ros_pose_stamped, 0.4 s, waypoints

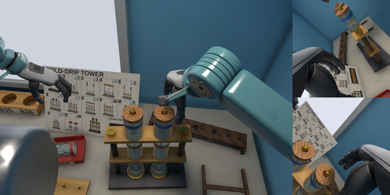R 414 -248 444, -1 2 -100, 95 32 0, 76, tips 15 1 125, 24 93 126, 6 93 126. L 473 131 352, 0 0 -100, -31 95 0, 60, tips 15 -9 124, 24 -84 125, 7 -85 125. Base. Camera 15 -220 894, 68 8 -73, 12 -99 1
right_pose: {position: {x: 0.4138, y: -0.2478, z: 0.4438}, orientation: {x: -0.583, y: -0.812, z: -0.005, w: 0.008}}
right_gripper: {position: 0.0762}
right_thumb: {thumb_x: 0.0153, thumb_y: 0.0014, thumb_z: 0.1247}
right_index: {index_x: 0.0238, index_y: 0.0926, index_z: 0.1258}
right_middle: {middle_x: 0.0060, middle_y: 0.0926, middle_z: 0.1258}
left_pose: {position: {x: 0.4728, y: 0.1306, z: 0.3519}, orientation: {x: 0.155, y: -0.988, z: 0.000, w: 0.001}}
left_gripper: {position: 0.0600}
left_thumb: {thumb_x: 0.0147, thumb_y: -0.0092, thumb_z: 0.1239}
left_index: {index_x: 0.0242, index_y: -0.0839, index_z: 0.1252}
left_middle: {middle_x: 0.0066, middle_y: -0.0846, middle_z: 0.1248}
base: {forward: 0.0000, left: 0.0000, turn_left: 0.000}

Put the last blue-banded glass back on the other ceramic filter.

right_pose: {position: {x: 0.3924, y: -0.2744, z: 0.4678}, orientation: {x: -0.583, y: -0.812, z: -0.004, w: 0.008}}
right_gripper: {position: 0.0847}
right_thumb: {thumb_x: 0.0151, thumb_y: -0.0035, thumb_z: 0.1247}
right_index: {index_x: 0.0238, index_y: 0.0966, index_z: 0.1258}
right_middle: {middle_x: 0.0060, middle_y: 0.0966, middle_z: 0.1258}
left_pose: {position: {x: 0.4730, y: 0.1305, z: 0.3519}, orientation: {x: 0.155, y: -0.988, z: -0.001, w: 0.001}}
left_gripper: {position: 0.0603}
left_thumb: {thumb_x: 0.0148, thumb_y: -0.0089, thumb_z: 0.1239}
left_index: {index_x: 0.0241, index_y: -0.0841, index_z: 0.1252}
left_middle: {middle_x: 0.0066, middle_y: -0.0848, middle_z: 0.1248}
